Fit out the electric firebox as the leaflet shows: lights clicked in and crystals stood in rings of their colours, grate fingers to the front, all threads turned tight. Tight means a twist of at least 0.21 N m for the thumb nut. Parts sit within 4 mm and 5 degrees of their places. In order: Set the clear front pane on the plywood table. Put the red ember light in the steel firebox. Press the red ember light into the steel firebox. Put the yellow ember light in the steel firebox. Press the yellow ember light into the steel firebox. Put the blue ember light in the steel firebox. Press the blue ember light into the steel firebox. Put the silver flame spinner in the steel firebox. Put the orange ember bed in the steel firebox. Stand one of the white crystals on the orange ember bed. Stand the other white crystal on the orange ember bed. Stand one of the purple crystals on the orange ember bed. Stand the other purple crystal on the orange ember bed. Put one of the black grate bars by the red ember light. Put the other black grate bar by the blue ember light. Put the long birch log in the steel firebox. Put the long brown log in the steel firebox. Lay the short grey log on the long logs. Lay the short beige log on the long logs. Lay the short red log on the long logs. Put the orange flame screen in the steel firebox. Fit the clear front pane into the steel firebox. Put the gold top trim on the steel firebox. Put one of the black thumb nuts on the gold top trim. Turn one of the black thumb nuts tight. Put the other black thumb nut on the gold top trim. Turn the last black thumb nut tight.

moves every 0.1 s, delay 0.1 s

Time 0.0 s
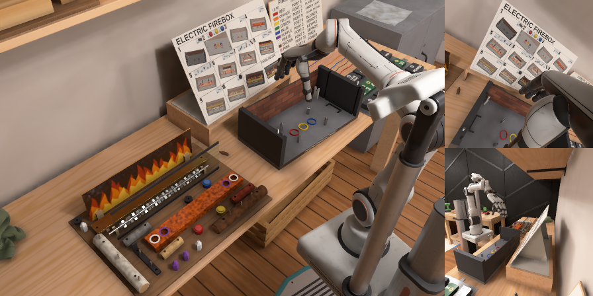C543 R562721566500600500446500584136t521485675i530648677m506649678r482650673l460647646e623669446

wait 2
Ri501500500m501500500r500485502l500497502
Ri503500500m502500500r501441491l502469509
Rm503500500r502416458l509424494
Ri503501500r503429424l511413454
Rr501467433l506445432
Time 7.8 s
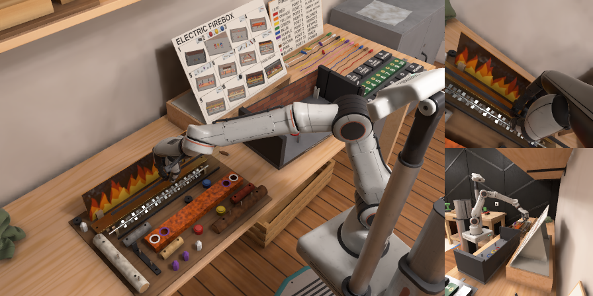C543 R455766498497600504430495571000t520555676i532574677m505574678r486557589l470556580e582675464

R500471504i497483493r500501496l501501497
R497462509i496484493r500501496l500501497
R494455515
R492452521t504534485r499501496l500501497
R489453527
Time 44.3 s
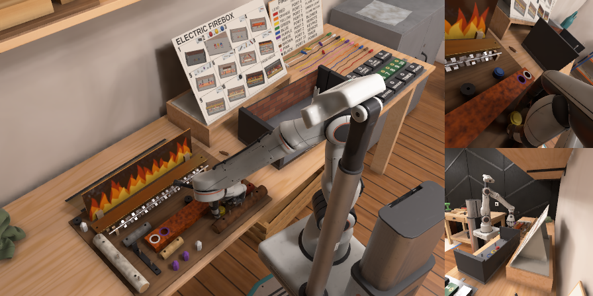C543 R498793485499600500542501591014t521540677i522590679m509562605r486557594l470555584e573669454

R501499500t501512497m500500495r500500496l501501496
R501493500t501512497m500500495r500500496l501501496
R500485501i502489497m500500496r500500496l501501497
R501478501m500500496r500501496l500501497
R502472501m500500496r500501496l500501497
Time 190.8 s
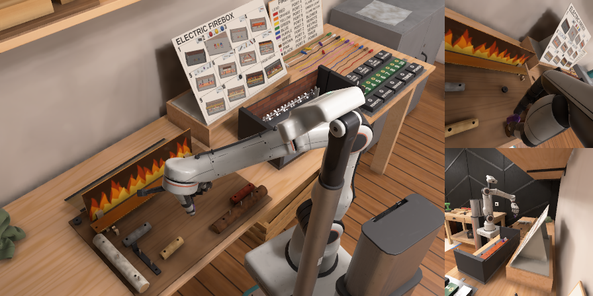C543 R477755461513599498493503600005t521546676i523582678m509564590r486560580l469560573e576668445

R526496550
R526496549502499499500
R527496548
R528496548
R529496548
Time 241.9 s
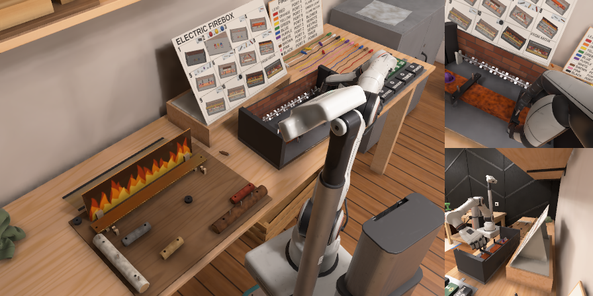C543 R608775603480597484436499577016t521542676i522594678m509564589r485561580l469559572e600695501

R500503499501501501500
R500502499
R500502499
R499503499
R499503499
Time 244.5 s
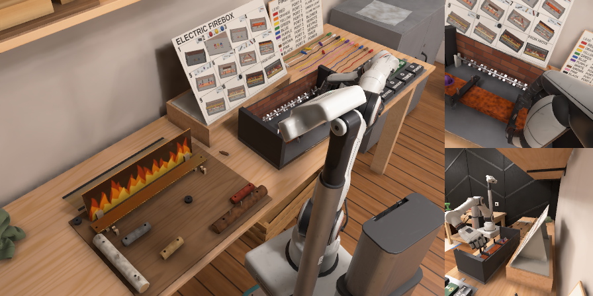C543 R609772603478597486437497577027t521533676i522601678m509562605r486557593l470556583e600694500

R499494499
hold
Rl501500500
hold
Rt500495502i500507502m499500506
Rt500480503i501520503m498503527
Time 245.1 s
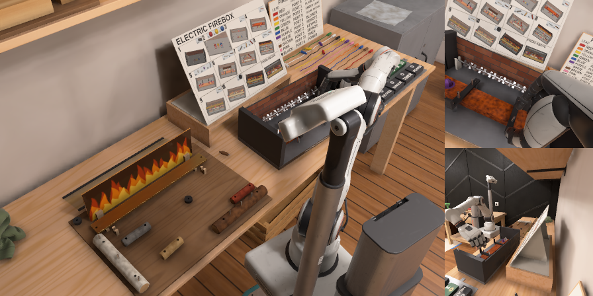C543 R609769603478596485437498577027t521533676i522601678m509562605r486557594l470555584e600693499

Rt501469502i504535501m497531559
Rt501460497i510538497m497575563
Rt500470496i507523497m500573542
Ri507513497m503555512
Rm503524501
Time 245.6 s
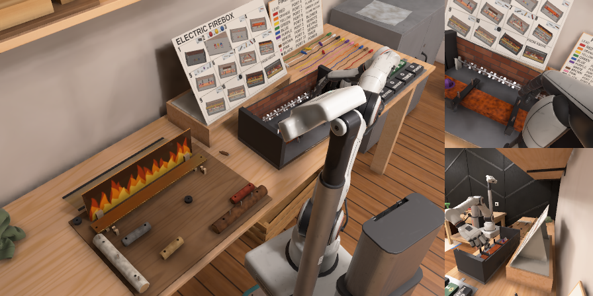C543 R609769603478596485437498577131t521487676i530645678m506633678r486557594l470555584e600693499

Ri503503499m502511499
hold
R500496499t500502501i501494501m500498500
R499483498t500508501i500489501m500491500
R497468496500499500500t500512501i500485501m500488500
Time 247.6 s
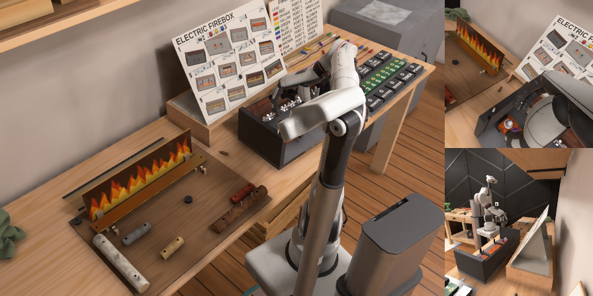C543 R557747556491598484409498541054t522526677i534601678m509602678r486557594l470555584e575669459

R458502463500489500500t499505500
R459502464501489500500t500503500i500501500m500499500l501500500
R459502463501490501500t501515497i499493498m500493498r500500497l501501497
R459502463500490501500t500502500i500499500m500499500r500500501l501500500
R459502464500490501500i500503501m500503501l500500501
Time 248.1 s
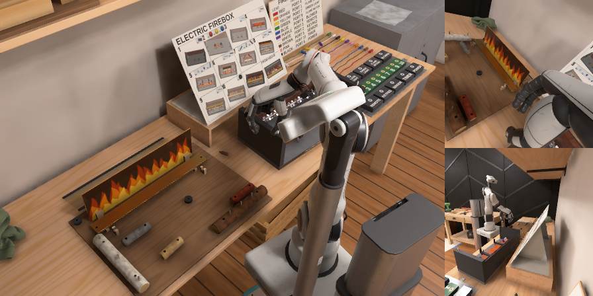C543 R535748536496599486403499523036t522538675i533596677m509596677r486557592l470556583e571668442

R458502463501490501500r500500502
R460502463501490501500
R460502464501490501500t500499500
R460502464501490501500
R459502463501490501500
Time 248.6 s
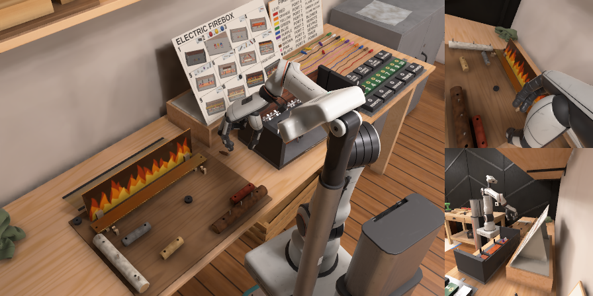C543 R513749516500599488400500504046t521533676i533600678m509600678r486557594l470555585e575669431

R458502463501490502500
R459502463501490502500
R461502464500490502500
R460502464500490502500
R459502464501490502500
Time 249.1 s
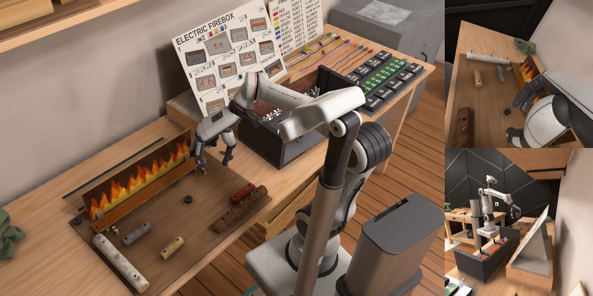C543 R491750496503600490401501484046t521533676i533600678m509601678r486557594l470555585e581669430

R459502463501490502500
R460502464501490502500
R460502464501490502500
R460502464500490503500
R461502464500491503500
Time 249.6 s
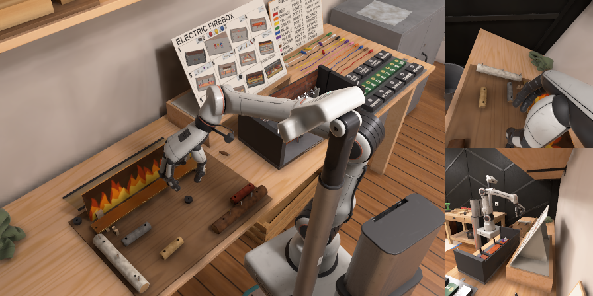C543 R469751477504600494406502465046t521533676i533600678m509601678r486557594l470555585e579668438

R461502464501491503500
R460502463501490503500
R460502464500490502500
R459502463500490502500
R460503463500490503500
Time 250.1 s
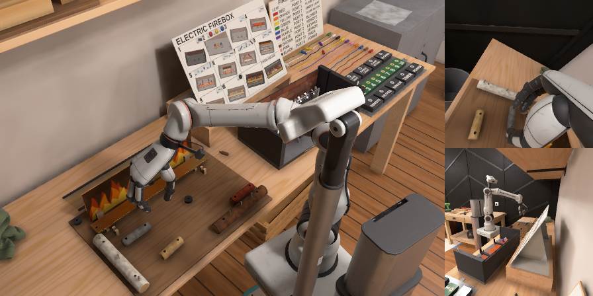C543 R447752457504600498414502449046t521533676i533600678m509601678r486557594l470555585e567668446

R461505464500490503500
R461509465500490503500
R463517467500491503500
R466525469500492503500
R475532476500493502500
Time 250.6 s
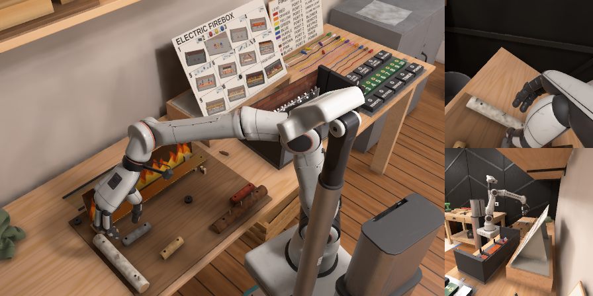C543 R426758438502600500425502434046t521533676i533600678m509601678r486557594l470555585e547671448

R484536484500496502500
R491534492500498502500
R497528497
R500515499499500502500
R502505500
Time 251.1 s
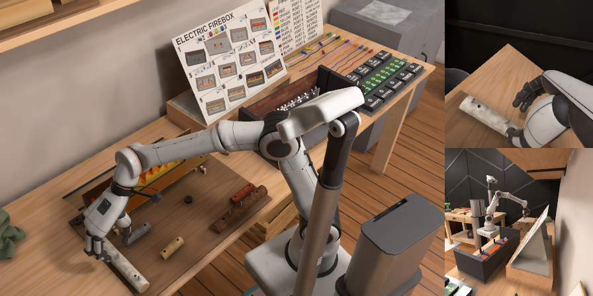C543 R419775432502600501429502429047t521533676i533601678m509601678r486557594l470555585e535676448

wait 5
R502499500
hold
hold
hold
R502511501
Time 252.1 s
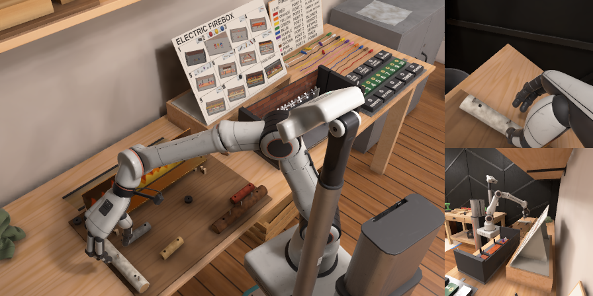C543 R420775432500600500429501429047t521533676i533601678m509601678r486557594l470555585e535676448

R502522501
R502527501
R501524500
R501520500
R501513501
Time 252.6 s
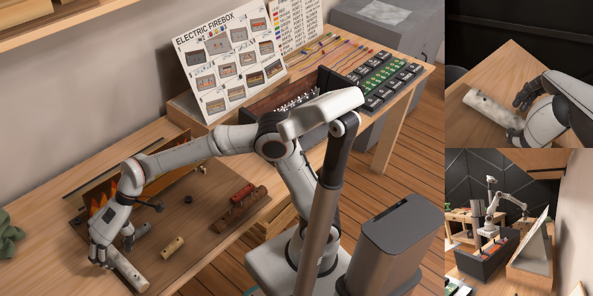C543 R420786433501600500429501429047t521533676i533601678m509601678r486557594l470555585e532677449

R502511500
R501510500
R501506500
hold
hold
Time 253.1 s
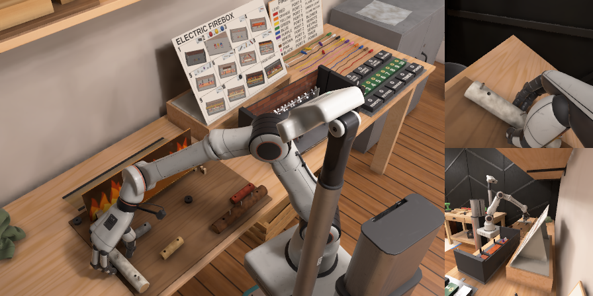C543 R420792433501600500429501429047t521533676i533601678m509601678r486557594l470555585e529679449

hold
Rt500502501i500496500m500497500
Rt500504501i500494500m500495500
Rt500505500i500494500m500495500
Rt500506500i500499500m500494500
Rt500502500m500494500
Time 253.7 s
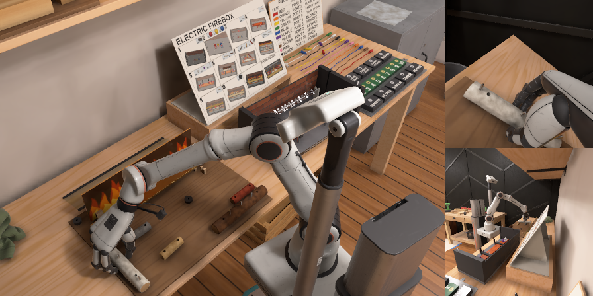C543 R420792433500600500429501429039t521536677i534596679m509596678r486557594l470555585e529679449

Rt500507498i500495498m500497498l500500499
Rt502521494i499487497m500491496r500500496l501501497
Rt503535488i498482495m499485493l501501496
R501497500t503537487i497481495m499483493r500500496l501501496
R501492500m499482493r500500496l501501496
R501484500r500500496
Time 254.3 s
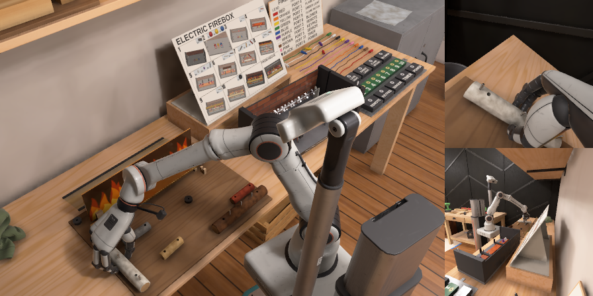C543 R420792433501600500429501429034t521539676i534594678m509595678r486557590l470556581e529679449

R502475501i498480494r500501496l500501497
R504468503500501500500r500501496l500501497
R511460509500503500500
R518455516500505500500r500501496l500501497
R526458524500507499500
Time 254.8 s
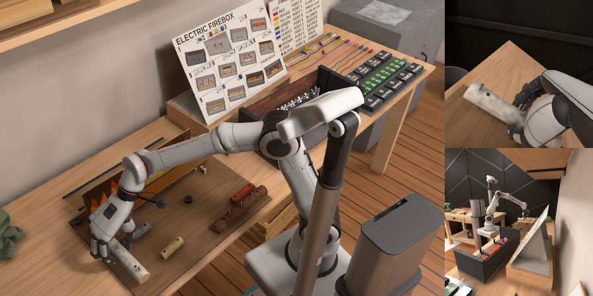C543 R422779434500600500428500431034t521539676i534594678m509595678r486558584l470558576e537675448

R532467529500508499500t504535488r499501497l500501497
R537476533500510499500
R540483535500510499500r499502498
R541488537500510499500
R541491538501511498500
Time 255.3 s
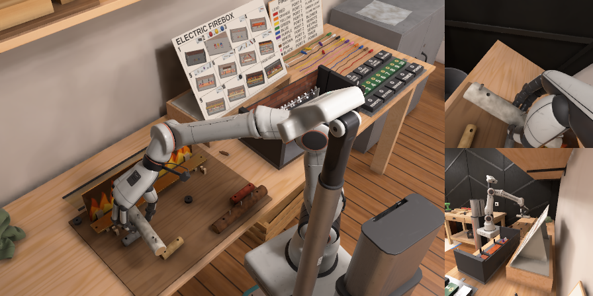C543 R439762450499600499417499444034t521539676i534594678m509595678r486559580l469559573e559669447

R540493537501511498500
R541492537501511498500
R541492537501511498500
R542492538501511498500
R541493537501510498500
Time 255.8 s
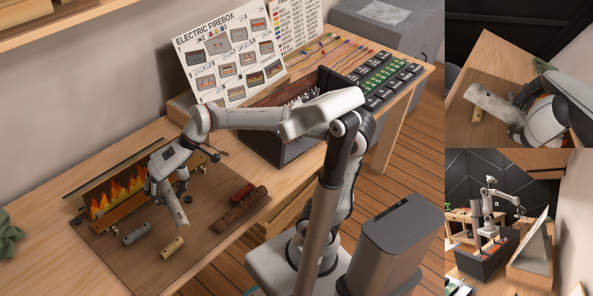C543 R461758471499600499407499463034t521539676i534594678m509595678r485560579l469559572e577668441

R541493537501511498500
R541493537501511498500
R541493538501511498500
R541493538500511498500
R540493537500510498500
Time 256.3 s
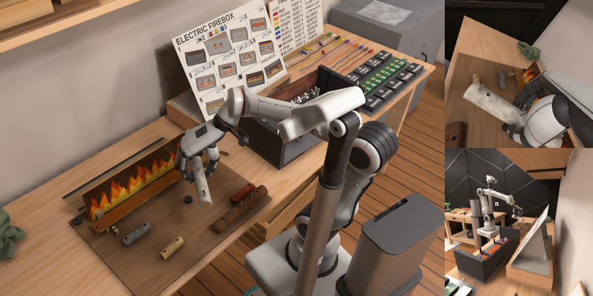C543 R483754491499600500401499483034t521539676i534594678m509595678r485560579l469559572e585670430

R541493538501511498500
R541493538501511498500
R542493538501511498500
R540493537501511498500
R541493538500511497500
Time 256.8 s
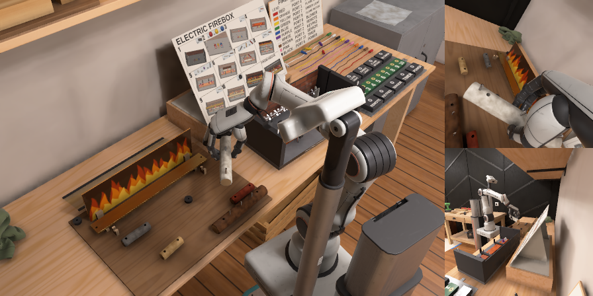C543 R504750511498600499400498503034t521539676i534594678m509595678r485560579l469559572e581671423

R541493538500511497500
R540493538501511498500
R541493538501511499500
R542493538500511498500
R540493537500511498500
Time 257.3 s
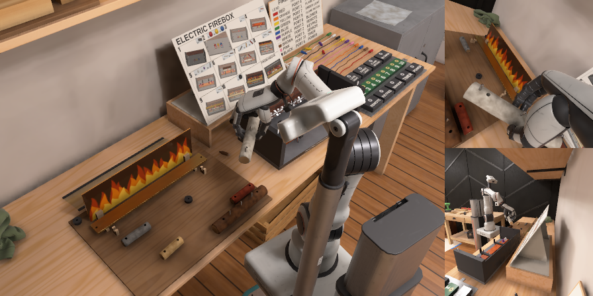C543 R526746532499600500403499524034t521539676i534594678m509595678r485560579l469559572e574669428

R540493538501511498500
R540493537501511499500
R540493537501511499500
R541493537501511499500
R540493537501511498500
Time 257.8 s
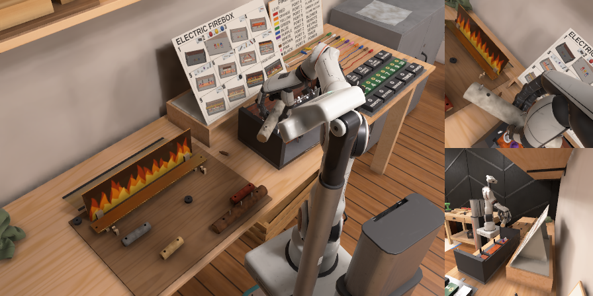C543 R548742552499600499410500544034t521539676i534594678m509595678r485560579l469559572e571668441

R540492538500511498500
R540493537501511499500
R541495537501511499500
R541498537501511499500
R539505536501511499500t505535488
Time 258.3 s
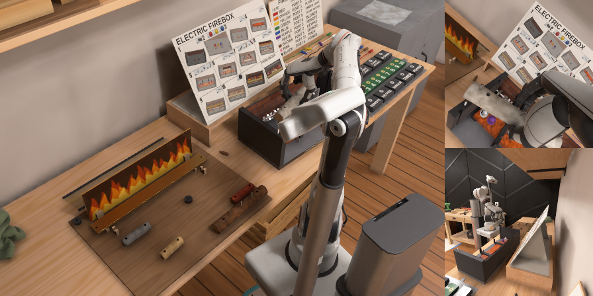C543 R570739573500600498421501562034t521539676i534594678m509595678r485560579l469559572e575669458

R536517533501510499500
R533529530501509499500
R524539521502507499500
R516544514502505499500
R508538507
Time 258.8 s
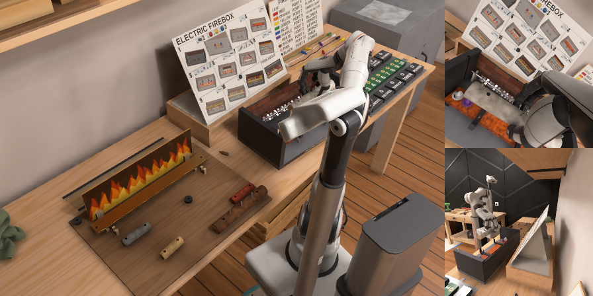C543 R588751590500600498433501574034t522539676i534594678m509594678r485560579l469559572e581673473

R503530503501501499500
R500525500
R500521499
R500511499
R500503499
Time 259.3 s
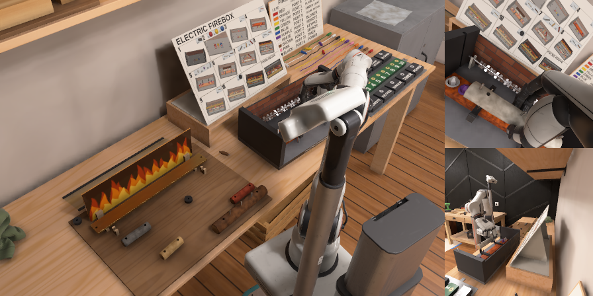C543 R590768592500600498435501576034t522539676i534594678m509594678r485560579l469559572e583675477

hold
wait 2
R499499499
R498499498
hold
hold
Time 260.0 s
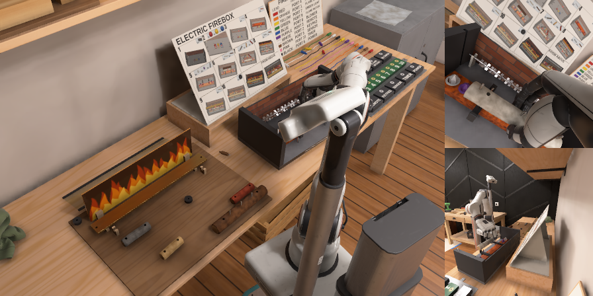C543 R589769592500600499435501576034t522539676i534594678m509594678r485560579l469559572e583675477

hold
R500499499
R500501500501500501500
R500502500
R500502499501500502500
R500502499
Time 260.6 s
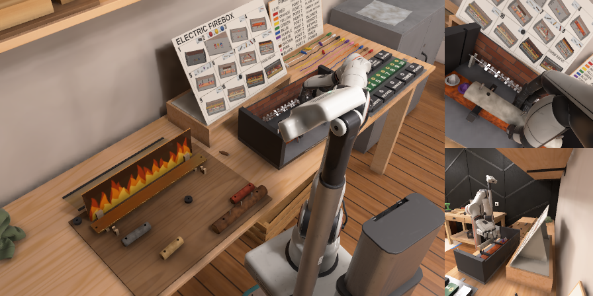C543 R589770592499600500435500576034t522539676i534594678m509594678r485560579l469559572e583675477

R500503499501501501500
R500503499501501501500
R500503499
R500502499
R500502499
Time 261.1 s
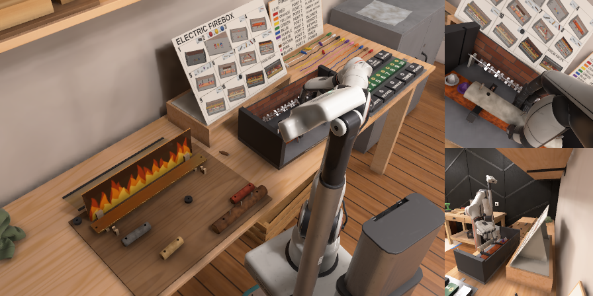C543 R589772592497600501436497576034t522539676i534594678m509594678r485560579l469559572e583675478

R500502499
R500503499
R499504499
R499504499
R500503499
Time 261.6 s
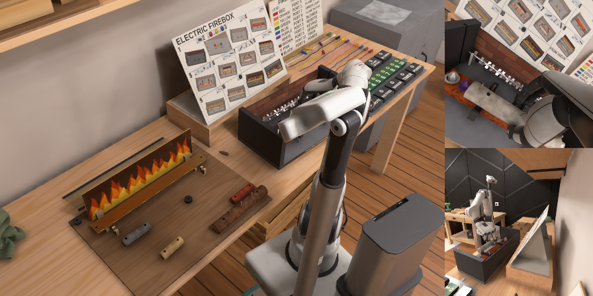C543 R589774592497600501435497576034t522539676i534594678m509594678r485560579l469559572e584676478

R500503499
R500504499
R499504499
R499503499
R500503499
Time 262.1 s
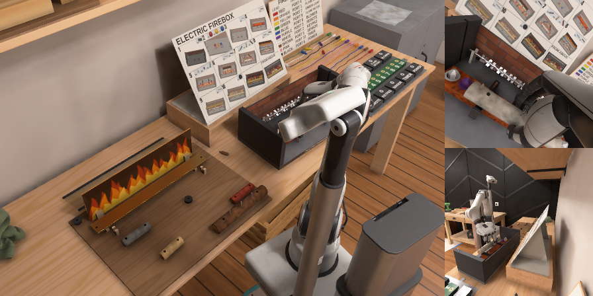C543 R589777592497600501436497576034t522539676i534594678m509594678r485560579l469559572e584676479

R500503499
R500502499
R500501499
R500501499
Rt503535488i497479493m499483493
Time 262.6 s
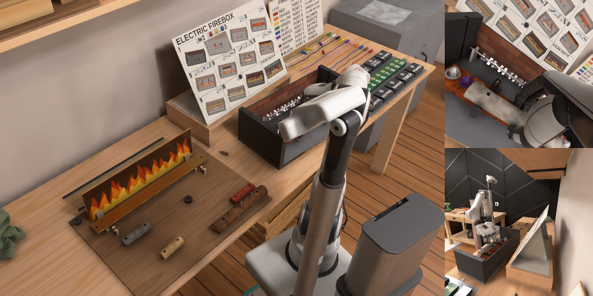C543 R589779592497600501436497576034t522539676i534594678m509594678r485560579l469559572e584676480

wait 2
R500500499t502518495i499489497m500491497
Rt501500500i500500501m500500501
Rt500499500i500501500m500501500
Rt500499500i500502500m500502500
Rt500499500i500502499m500502499
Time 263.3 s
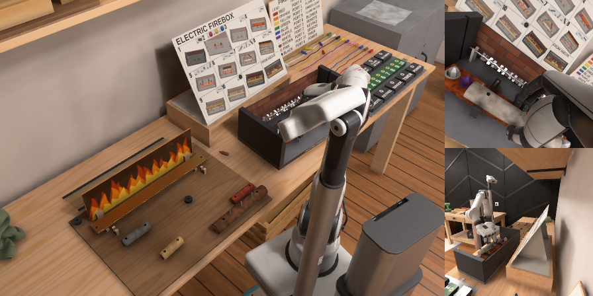C543 R589779592497600501436497576037t522537677i534595679m509596679r485560579l469559572e584676480

Rt500498500i500502500m500502500
Rt500493500i500506500m500506500r500500504l501497503
Rt500494500m500505500r500498505l501496505
Rt499496500i500503500m500503500r500498510l501497508
Rr500498507
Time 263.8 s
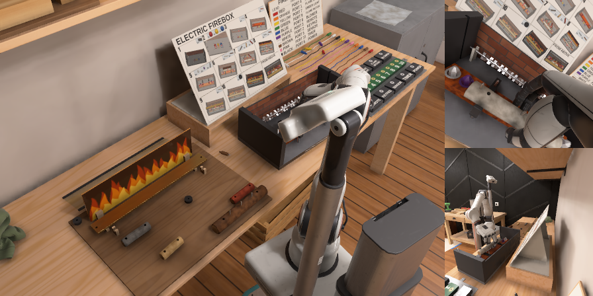C543 R590779592497600501436497576049t522531677i534601678m509602678r486560583l469557575e584676480

R499495499t500501500r500500505
R500488499r500500503l501500502
R500479500r500500503l501500503
R500471500
R500467499r500499502l500500502
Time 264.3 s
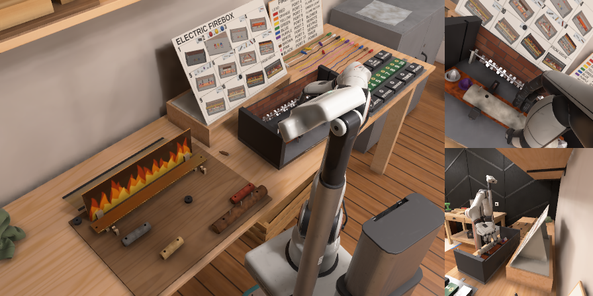C543 R590775592497600501436497576049t522532676i534602678m509602678r486558591l470555582e584676479

R500467498
R499476499
R499488500
hold
hold
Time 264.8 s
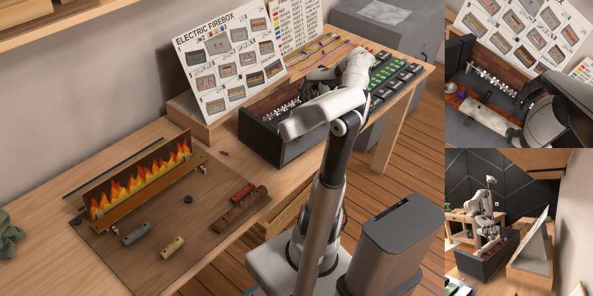C543 R589761592497600501436497576049t522532676i534602678m509602678r486557593l469555584e582674475

hold
R500499499t499498500i499502500m500499499
Rt499489502i497514502m499486492
Rt499472502i495531502m498465467
Rt501465501i494539499m499465446
Rt501466497i492526497m501479446
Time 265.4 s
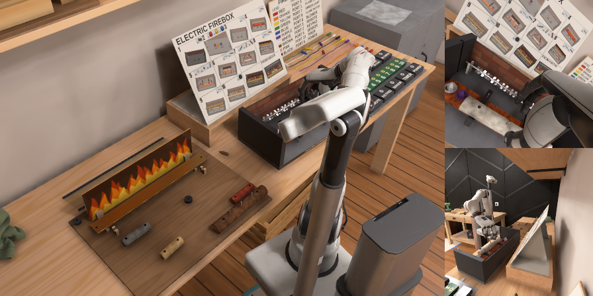C543 R590762592497600501436497576060t521520678i531617681m508584666r486557593l469555584e583674475

Rt500478496i492516496m501493467
Rt500489497m501497486
Rm500499491
hold
R499491499t500509501i500496501
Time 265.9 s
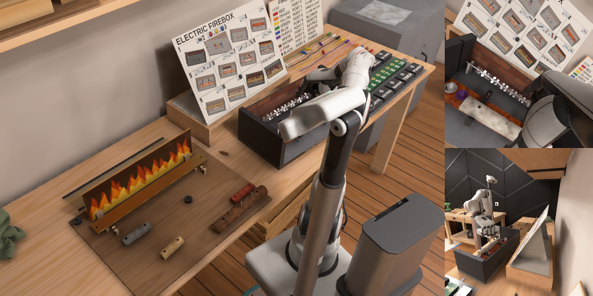C543 R589761592497600501436497576099t521484675i521648676m509561609r486557593l469555584e583674475

R499476498
R493462495500502500500i500497501
R485456490500506499500i500495501
R473460485500510499500
R461473479499514499500
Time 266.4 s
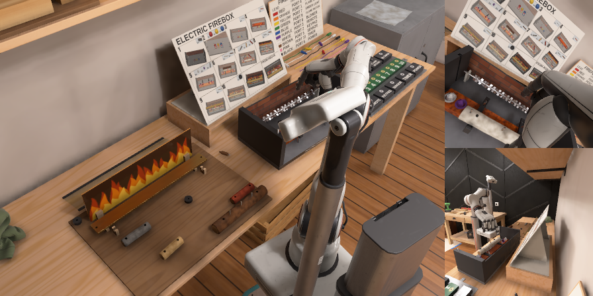C543 R587748590497600501439497579088t521494676i521643678m508562605r486557593l469555584e580672469

R454488474499516499500
R454499473499517499500
R457504471499517499500
R459505469499517500500
R462504467499516500500
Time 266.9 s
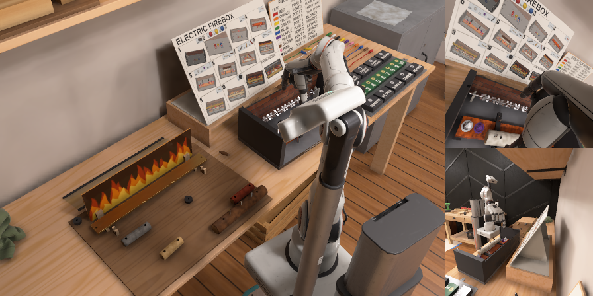C543 R564742577500600500465500594086t521493676i521639678m508562605r486557593l469555584e572668445

R466504467499515500500
R467505465499515500500
R468505463499516500500
R470505462499516501500
R470505459499516500500
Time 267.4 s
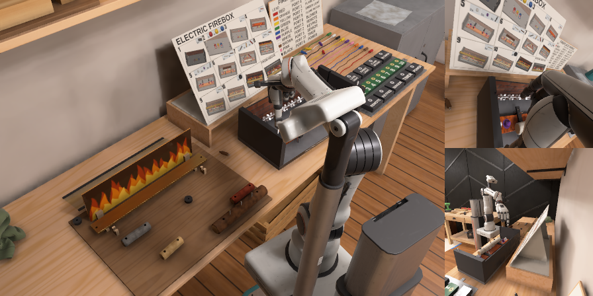C543 R545745558500600500495500600086t521493676i521639678m508562605r486557593l469555584e576670425

R471506457498516500500
R472506455498517500500
R474506454497517499500
R476505453497516498500
R477506452496516497500
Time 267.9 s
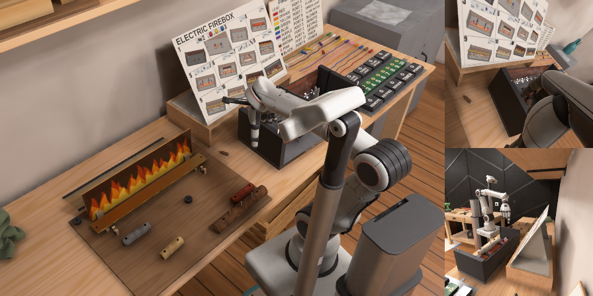C543 R530748534501600502527498596086t521493676i521639678m508562605r486557593l469555584e591673421

R480507451495516497500
R481507449494515497500
R484509448494515496500
R485512449493515496500
R487520454493513497500
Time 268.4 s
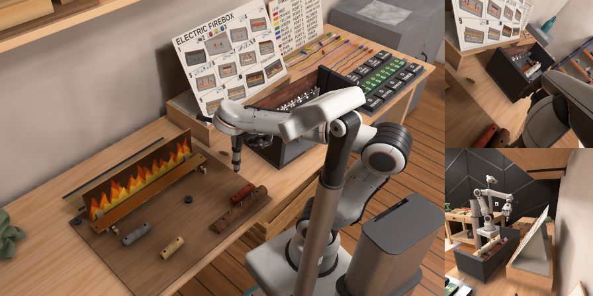C543 R520751507506600500554497584086t521493676i521639678m508562605r486557593l469555584e595672433

R489530457493512497500
R492537469494509498500
R495541479495506498500
R498537489496504499500
R500530495
